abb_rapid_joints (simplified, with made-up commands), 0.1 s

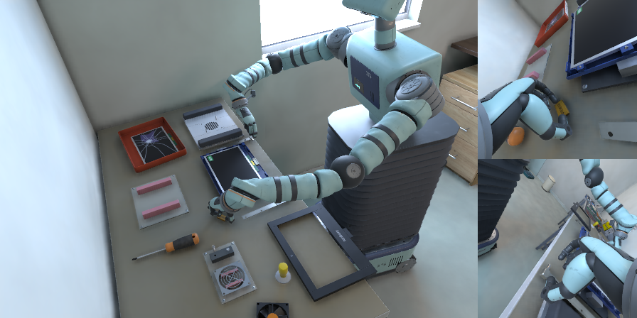R joints 63 49 -45 90 126 -87 -32, 516 -117 26, -1 5 -100, -16 99 5, 23, tips 14 15 90, 14 64 92, 5 36 62. L joints 68 36 -22 43 92 -77 -22, 709 252 3, 1 -2 -100, -71 70 -3, 15, tips 14 -20 91, 14 -57 92, 5 -36 58. Torso joints 174. Base. Camera 747 937 797, -12 -76 -64, -97 23 -8
T_ROB_R: MoveAbsJ [62.5,49.2,-44.9,89.8,126.0,-86.6,-31.8], v10, fine, tool0;
T_ROB_R: g_MoveTo 22.8;
T_ROB_R: Set_thumb [13.5,14.6,90.3];
T_ROB_R: Set_index [13.7,63.8,91.7];
T_ROB_R: Set_middle [5.4,36.3,62.0];
T_ROB_L: MoveAbsJ [68.3,35.6,-21.9,43.4,92.4,-76.8,-21.7], v10, fine, tool0;
T_ROB_L: g_MoveTo 14.7;
T_ROB_L: Set_thumb [13.5,-19.5,90.6];
T_ROB_L: Set_index [14.1,-57.3,92.0];
T_ROB_L: Set_middle [4.9,-36.5,58.5];
Set_torso [174.3];
Set_base [0.0,0.0,0.0];

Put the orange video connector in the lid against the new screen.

T_ROB_R: MoveAbsJ [62.5,49.2,-44.9,90.0,125.9,-86.6,-31.8], v10, fine, tool0;
T_ROB_R: g_MoveTo 22.5;
T_ROB_R: Set_thumb [13.6,14.7,91.1];
T_ROB_R: Set_index [13.6,63.9,91.8];
T_ROB_R: Set_middle [5.4,36.3,62.1];
T_ROB_L: MoveAbsJ [68.3,37.5,-22.0,49.2,93.5,-80.5,-16.1], v300, fine, tool0;
T_ROB_L: g_MoveTo 12.3;
T_ROB_L: Set_thumb [13.5,-21.1,90.2];
T_ROB_L: Set_index [14.3,-55.4,91.5];
T_ROB_L: Set_middle [4.9,-36.4,57.9];
Set_base [0.1,0.0,0.0];
